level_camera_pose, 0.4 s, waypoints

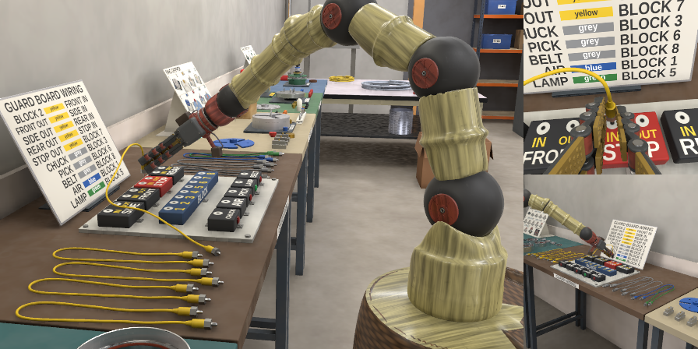R -287 363 1430, -79 60 12, 17 3 98, 12. Base. Camera 1322, 0 27 96, 100 -1 0
R428591608421560512517503598012 B500500500

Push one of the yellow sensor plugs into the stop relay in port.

R427595608421560512517502599000
